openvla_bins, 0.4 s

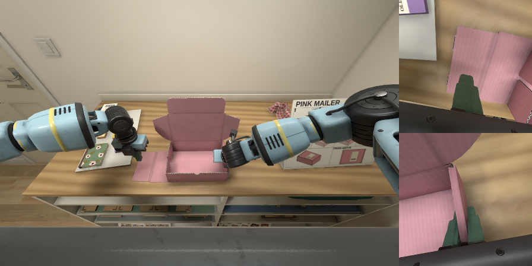R 109 109 640, -1 21 98, 100 -2 1, 8. L -254 104 594, 0 70 72, 100 0 0, 0. Base. Head 0 46. Camera 569, 0 -70 -72

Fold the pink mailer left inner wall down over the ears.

128 128 128 128 128 128 1 94 158 150 128 128 128 0 128 128 128 128 128
